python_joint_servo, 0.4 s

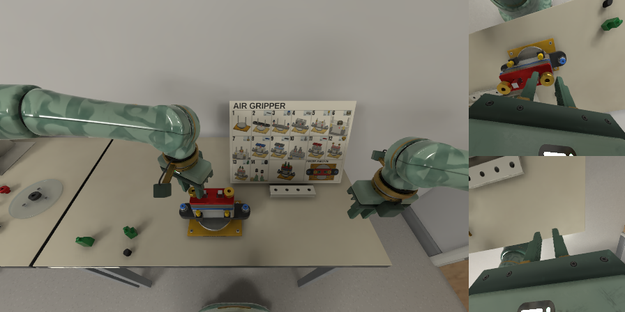R joints 89 75 -102 130 104 -92 83, 338 -321 142, 0 0 -100, 1 -100 0, 23. L joints 100 32 -105 118 115 -93 86, 385 108 180, 1 1 -100, 46 89 1, 34. Torso joints 379. Base. Head 0 48. Camera 131 0 594, 67 0 -74, 0 -100 0
right.servo_j([1.546, 1.315, -1.776, 2.262, 1.819, -1.608, 1.447])
right.gripper.move(0.023)
left.servo_j([1.739, 0.561, -1.830, 2.053, 2.002, -1.616, 1.497])
left.gripper.move(0.034)
torso.move(0.379)
base.move(0.000, 0.000, 0.000)
head.move(-0.001, 0.837)

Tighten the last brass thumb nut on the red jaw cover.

left.servo_j([1.766, 0.554, -1.860, 2.048, 2.010, -1.585, 1.706])
